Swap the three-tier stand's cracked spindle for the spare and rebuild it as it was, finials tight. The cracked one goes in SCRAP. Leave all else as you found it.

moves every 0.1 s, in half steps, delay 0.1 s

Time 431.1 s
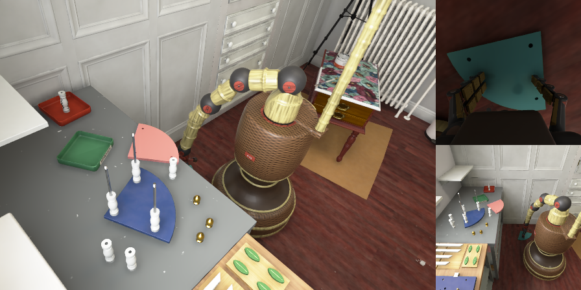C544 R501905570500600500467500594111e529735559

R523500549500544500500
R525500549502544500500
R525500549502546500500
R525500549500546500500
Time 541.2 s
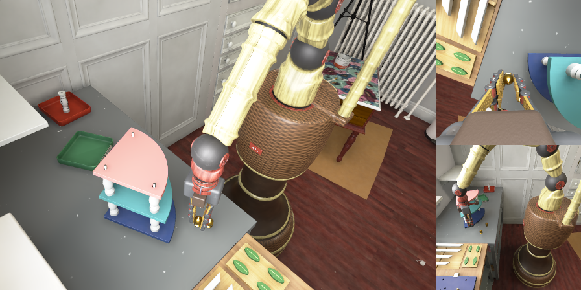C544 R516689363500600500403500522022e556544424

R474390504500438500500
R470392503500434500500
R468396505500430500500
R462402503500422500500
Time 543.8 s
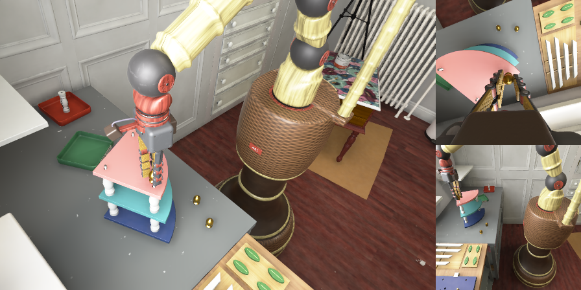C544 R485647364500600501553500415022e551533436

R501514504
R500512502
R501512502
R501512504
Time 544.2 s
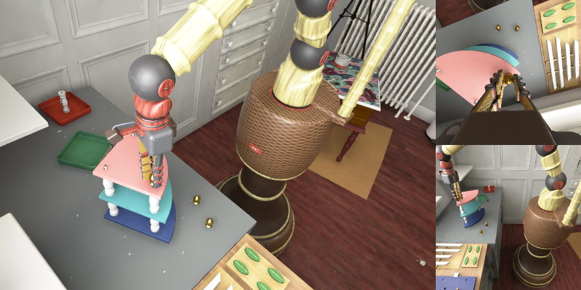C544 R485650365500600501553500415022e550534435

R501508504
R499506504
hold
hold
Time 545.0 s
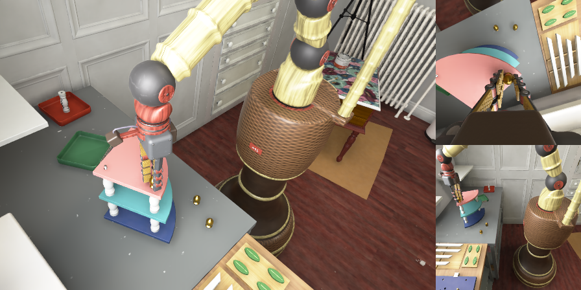C544 R486652365500600501545500411022e550535435

R499502504500608500500
R499502504500614500500
R499502504500618500500
R499502504498618500500
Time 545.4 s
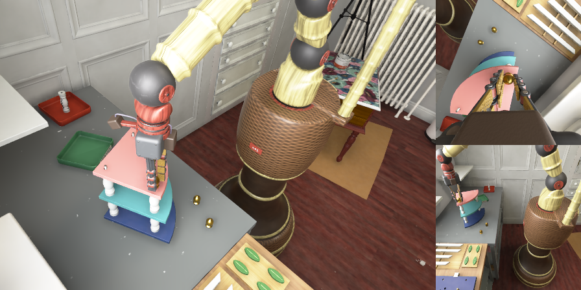C544 R486652365500600501478501402022e550535435

R499502504500618500500
R499502504500618500500
R500502502500618500500
R500502502500618502500
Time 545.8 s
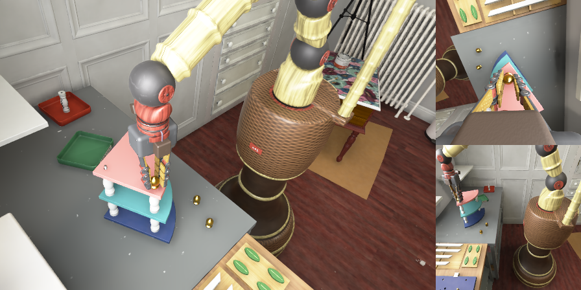C544 R486652365500600501415500448022e549536435

R500502502500618502500
R499502504500618500500
R499502504500618500500
R500502502500618502500
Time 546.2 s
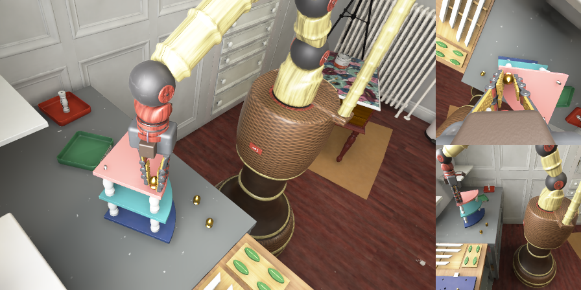C544 R486652365500600501403500526022e549536435

R500502502500618502500
R500502502500618500500
R499502504500618500500
R499502504500620502500
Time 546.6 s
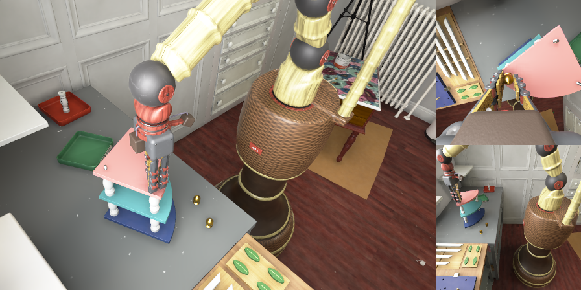C544 R486653365500600500443500582022e549536435

R499502504500618502500
R499502504500618500500
R500502502500618500500
R500502502500618500500
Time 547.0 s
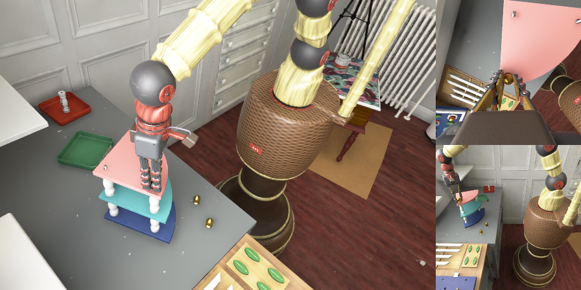C544 R486653365500600500530500596022e550536435

R499502504500618500500
R499502504500618500500
R499502504500618500500
R499502504500616500500
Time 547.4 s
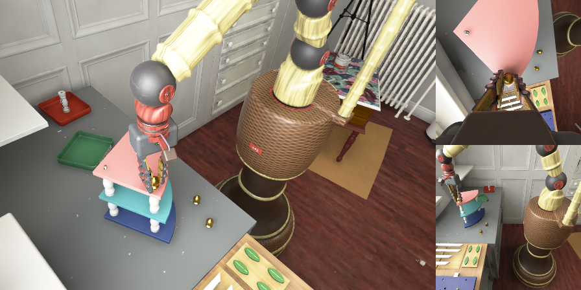C544 R486653365500600500589500545022e550536435

R499502504500608500500
R499502504500596500500
R499502504500570500500
R499502504500546500500
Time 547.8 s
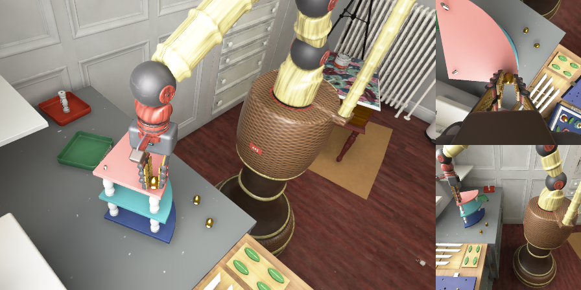C544 R486653365500600500596500473022e550536435

R499502504500522500500
hold
hold
R499502504500500500512
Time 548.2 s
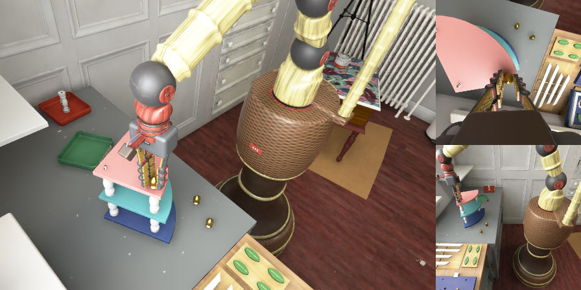C544 R486653365500600500589500454022e550536435

hold
hold
hold
hold
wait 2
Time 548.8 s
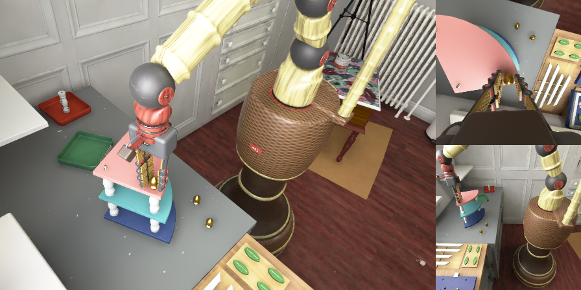C544 R485654365500600501589500454034e549536435

hold
R501496502500498500500
R500498502500486500500
R500498502500466500500
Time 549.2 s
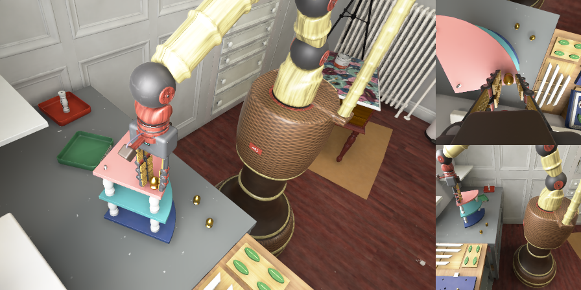C544 R486653365500600501589501454035e550536435

R499496504500434500500
R501496504498406500500
R501496504498390500500
R501496504500384500500
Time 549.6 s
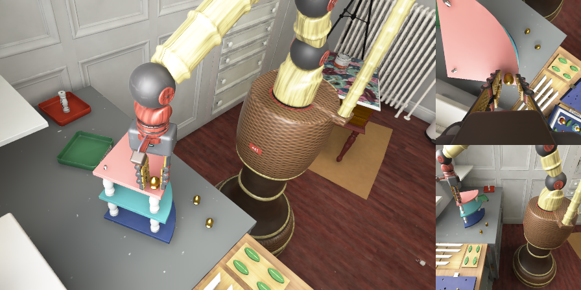C544 R485653365500600500600500494034e550536435

R500494502500382500500
R500496502500382500500
R500496502500382500500
R501496504500382500500
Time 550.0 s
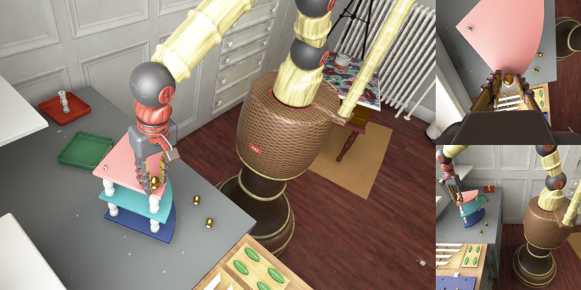C544 R485653365500600500574500568034e550536435

R501496502500382500500
R501496502500382500500
R500496502500382500500
R499496504500382500500
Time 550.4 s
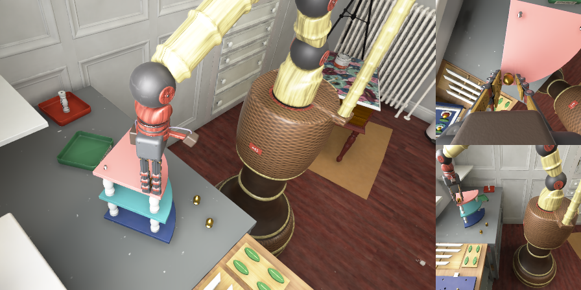C544 R486653365500600500501500600034e550536435

R499496504500382500500
R501496504500382500500
R501496502500382500500
R501496502500382500500
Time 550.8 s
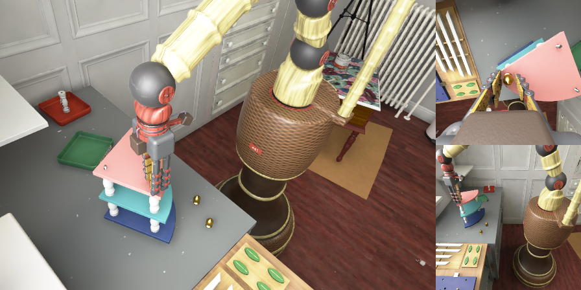C544 R485653365500600500428499569034e550536435

R500496502500380500500
R500496502500380500500
R500496502500382500500
R501496504500382500500
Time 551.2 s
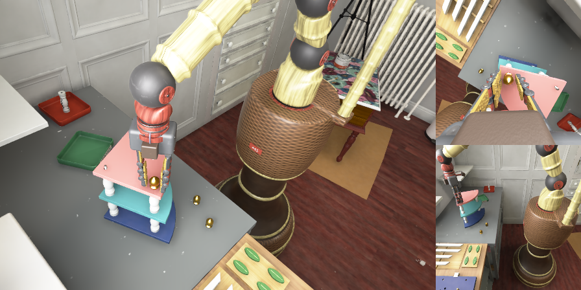C544 R486653365500600501400500494034e550536435

R501496504500382500500
R501496504500384500500
R500496502500392500500
R500496502498404500500
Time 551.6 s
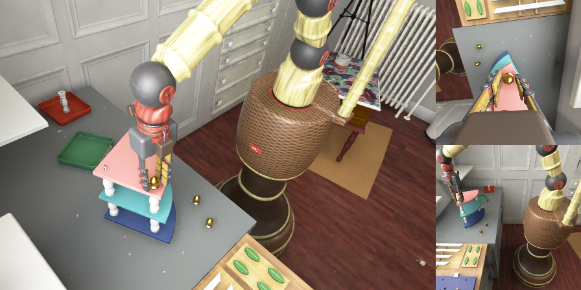C544 R486653365500600501435500424034e550536435

R500498502498430500500
R501496504500456500500
R501496504500478500500
hold
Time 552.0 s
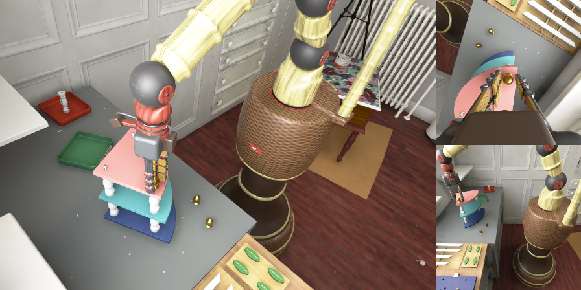C544 R486653365500600500481500402034e550536435

hold
hold
R500496502500500500466
hold
hold
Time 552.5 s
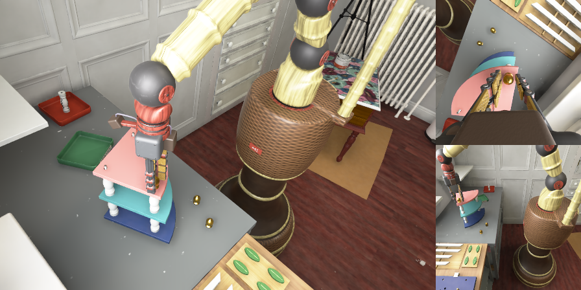C544 R486653365500600500485500401034e550536435

R501498504
hold
R501496504500504500500
R499496504500516500500
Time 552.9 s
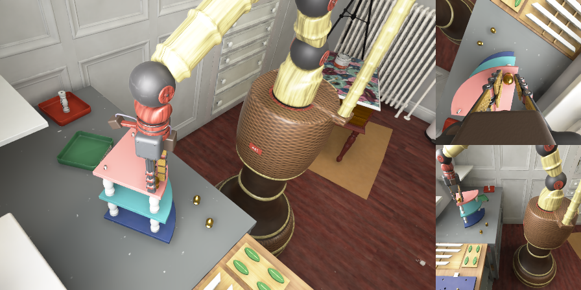C544 R486653365500600500485500401026e550536435

R499498504500536500500
R499500504500566500500
R499500504500594500500
R499500504500610500500
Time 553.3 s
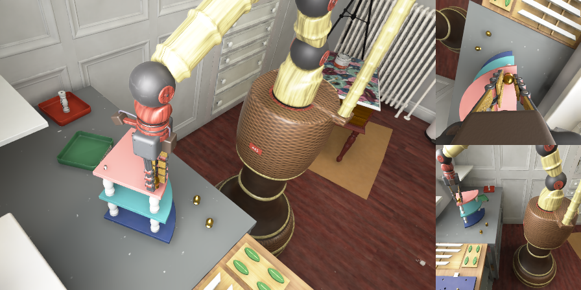C544 R486653365500600500462500407023e550536435

R499500504500616500500
R499502504500618500500
R499502504500618500500
R499502504500618500500
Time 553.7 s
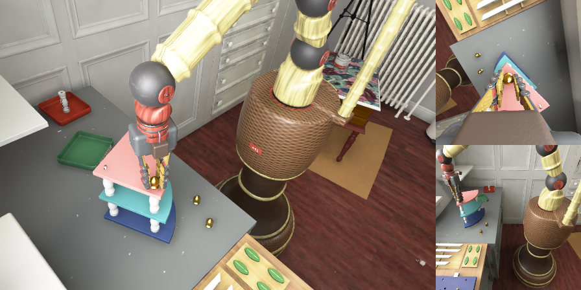C544 R485653365500600500408500461022e550536435

R499502504500618500500
R499502504500618500500
R499502504500618500500
R499502504500618500500
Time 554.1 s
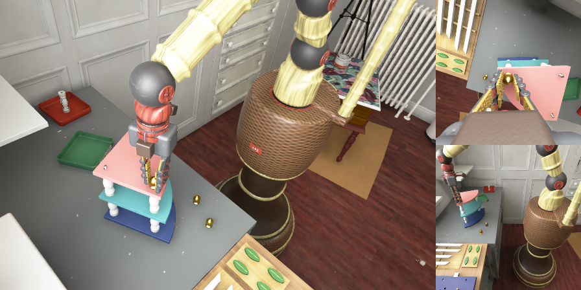C544 R485653365500600500409500540022e550536435

R499502504500618500500
R499502504500620500500
R499502504500620500500
R499502504500618500500
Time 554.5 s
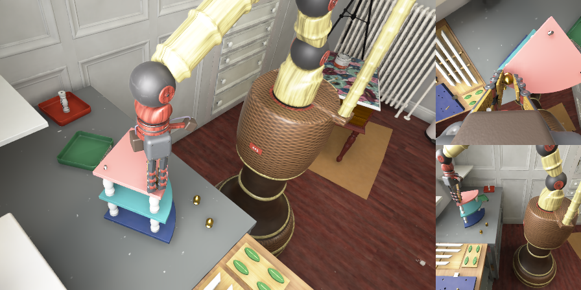C544 R486653365500600500467500594022e550536435

R499502504500618500500
R499502504500618500500
R499502504500618500500
R499502504500618500500
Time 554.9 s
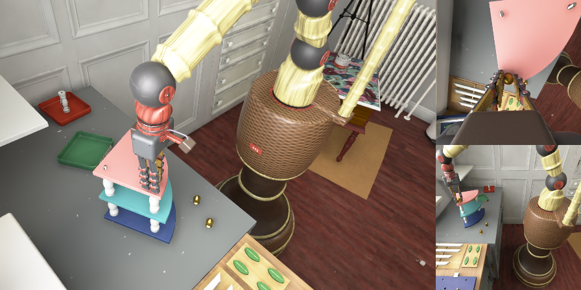C544 R486653365500600500546500589022e550536435

R499502504500618500500
R499502504500618500500
R499502504500618500500
R499502504500610500500
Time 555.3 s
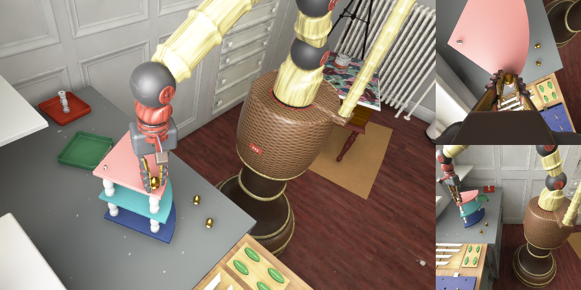C544 R486653365500600500596500527022e550536435

R499502504500596500500
R499502504500570500500
R499502504500544500500
R499502504500522500500
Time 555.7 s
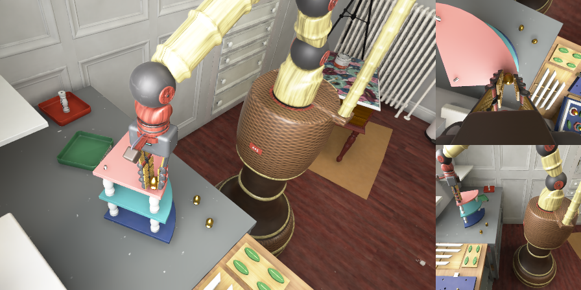C544 R486653365500600500593500462022e550536435

hold
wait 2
R499502504500498500512
hold
hold
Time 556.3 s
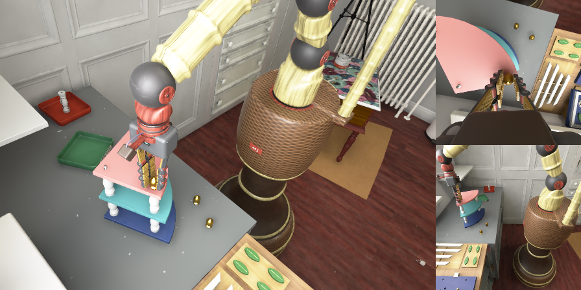C544 R486653365500600500588500453022e550536435

hold
hold
hold
R501494504
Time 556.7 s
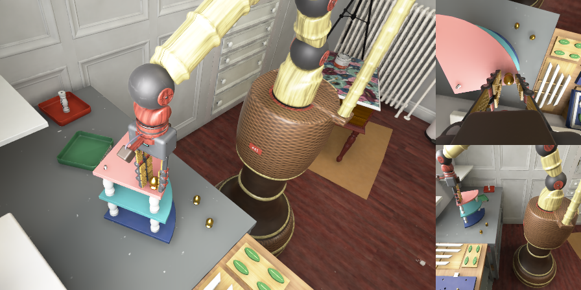C544 R485654365500600501589500454034e549536435

hold
hold
hold
R501498502500492500500
R501496502500478500500
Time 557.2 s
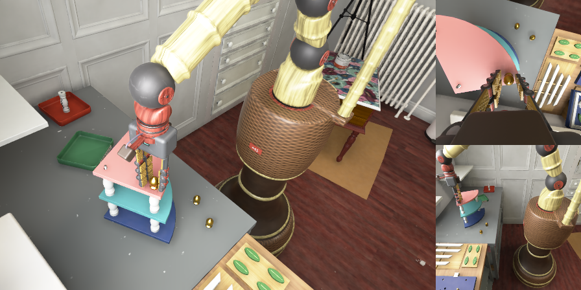C544 R485654365500600501589500454034e550536435

R501496504500450500500
R499496504500420500500
R499496504500398500500
R500496502498388500500
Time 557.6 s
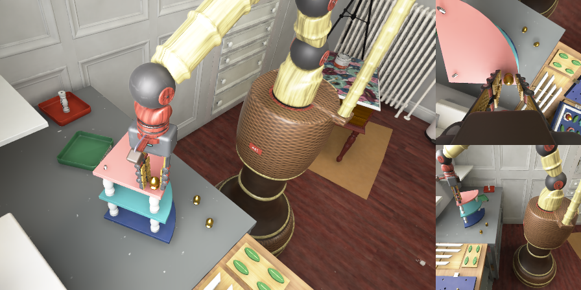C544 R485654365500600501599500484034e550536435

R501496502498384500500
R501496504500382500500
R501496504500382500500
R500496502500384500500
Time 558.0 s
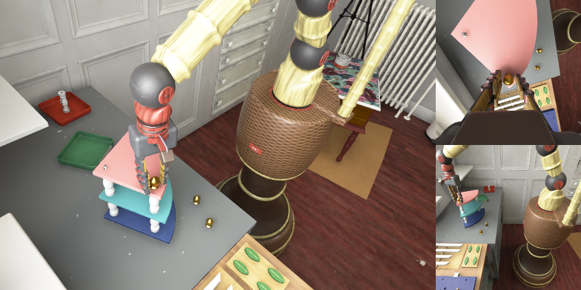C544 R485653365500600500581500559034e550536435

R500496502500384500500
R500496502500382500500
R501496504500382500500
R501496504500382500500
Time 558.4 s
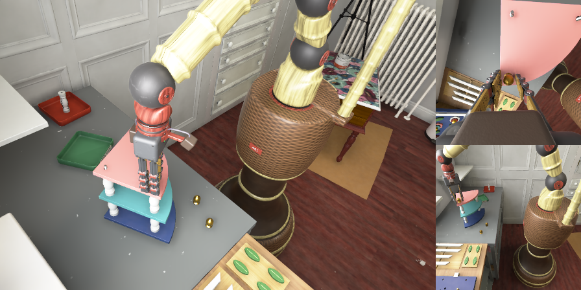C544 R485653365500600500513500599034e550536435

R501496504500382500500
R500496502500382500500
R500496502500384500500
R500498502500384500500
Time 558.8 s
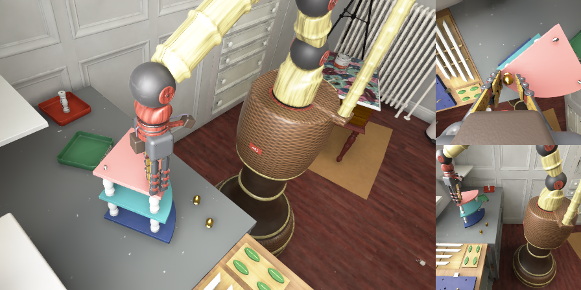C544 R485653365500600500437499578034e550536435

R501496502500382500500
R501496504500382500500
R501496504500382500500
R499496504500384500500
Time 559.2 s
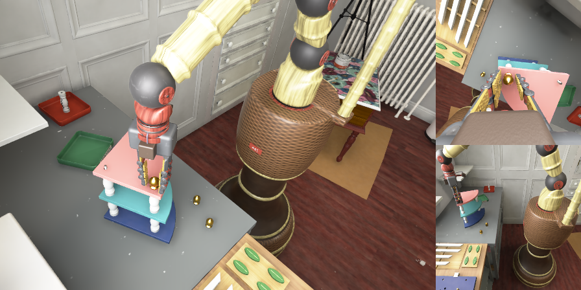C544 R486653365500600501400500508034e550536435

R500496502500384500500
R500496502500382500500
R501498502500382500500
R501496502500382500500
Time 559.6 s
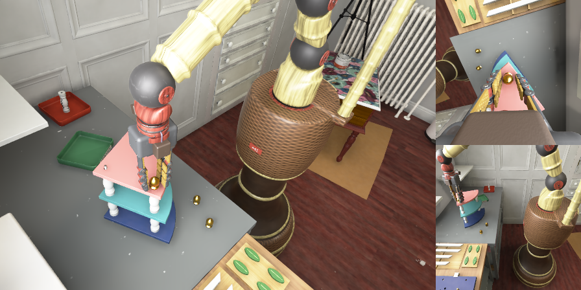C544 R485653365500600501425500433034e550536435

R501496504498388500500
R501496504498398500500
R499496504500418500500
R500496502500444500500
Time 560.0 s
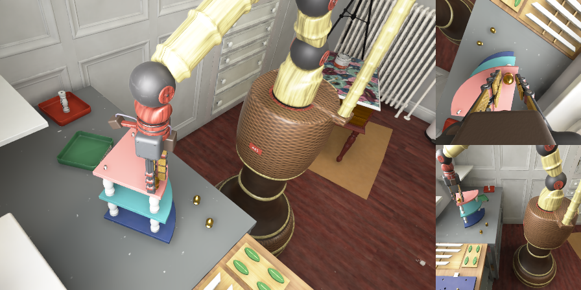C544 R486653365500600500493500400034e550536435

R500496502500468500500
hold
hold
hold
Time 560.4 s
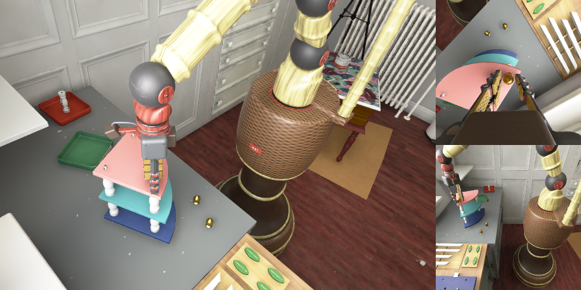C544 R485653365500600500521500402034e550536435

R501496502500500500489
hold
hold
R499496504
hold
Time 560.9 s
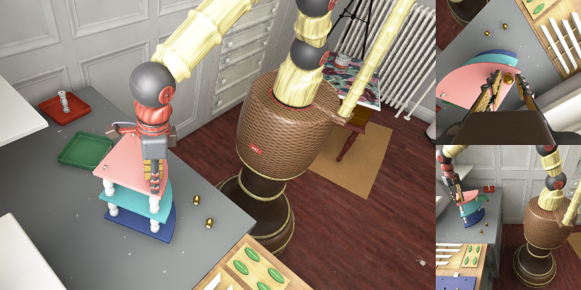C544 R486653365500600501521501402033e550536435

R501496504498504500500
R501496504500516500500
R501496504500534500500
R499496504500564500500
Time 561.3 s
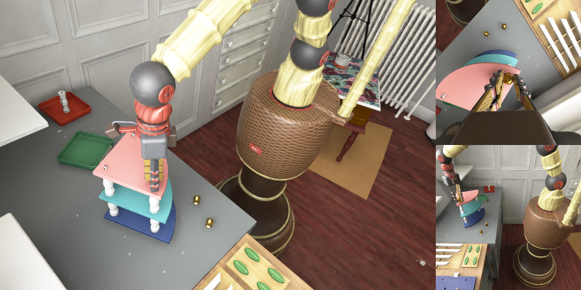C544 R486653365500600500517500401024e550536435

R499496504500592500500
R499496504500610500500
R499496504500616500500
R499496504500618500500
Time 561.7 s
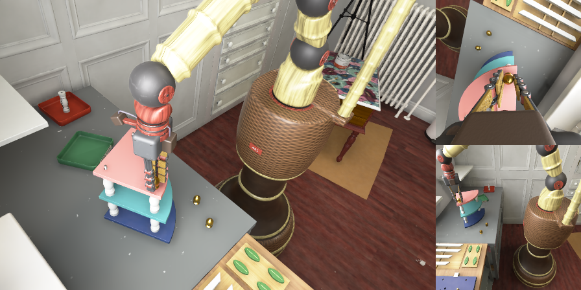C544 R486653365500600500461500408024e550536435

R501496504500618500500
R501496504500616500500
R501498502500616500500
R500498502500618500500
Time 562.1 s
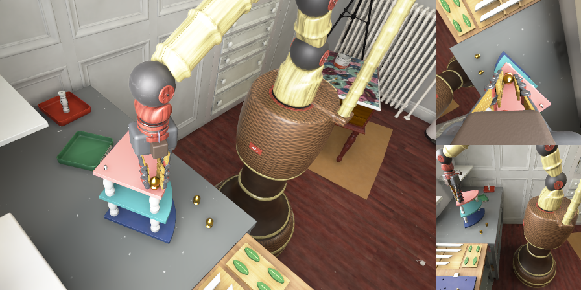C544 R486653365500600500407500464024e550536435

R500498502500618500500
R499498504500618500500
R499498504500618500500
R499496504500618500500
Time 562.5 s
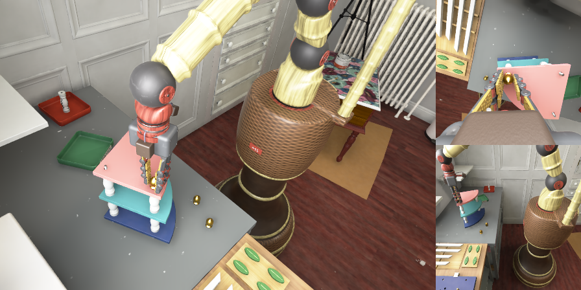C544 R486653365500600500406500534024e550536435

R499496504498616500500
R499496504498616500500
R501496504500618500500
R500496502500618500500
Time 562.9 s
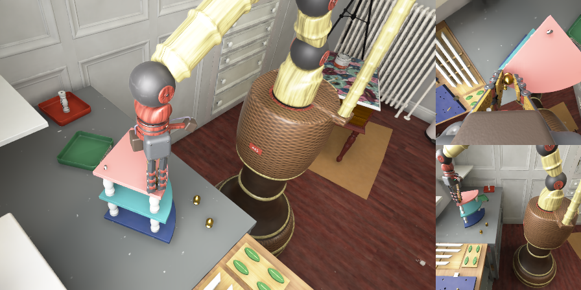C544 R486653365500600500469500595024e550536435

R500498502500618500500
R500498502500618500500
R501498502500618500500
R500498502500616502500
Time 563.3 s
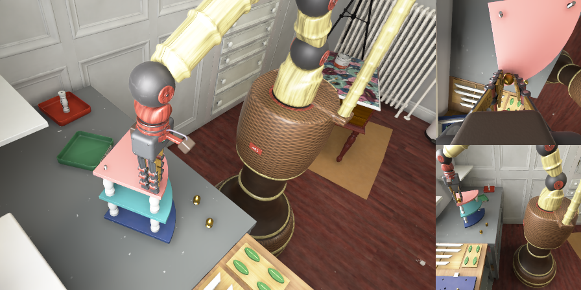C544 R485653365500600500548500588024e550536435

R500496502500616502500
R499496504498618500500
R499496504498616500500
R499496504500608500500
